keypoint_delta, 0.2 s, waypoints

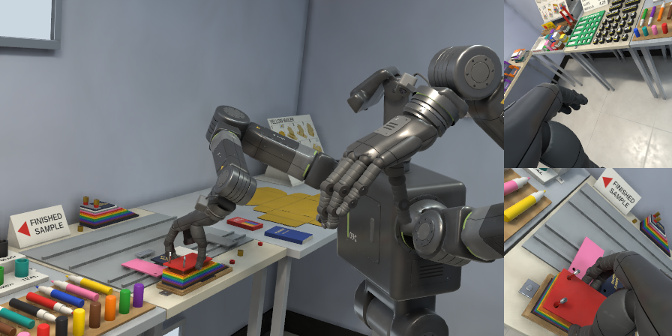R -105 495 1374, 0 100 0, -87 -1 49, 54, tips 14 11 124, 24 80 125, 7 80 125, -10 43 56, -22 42 51. L 169 202 792, 0 100 0, 95 0 31, 96, tips 15 12 123, 21 -106 124, 4 -106 125, -13 -107 122, -28 -104 102. Base. Camera 556, 2 19 98, 100 -10 0

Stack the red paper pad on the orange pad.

R500506500504500497496500503t501499500i500501500m500501500r500499500l500500500 L500500500501500500501499500 B500500500
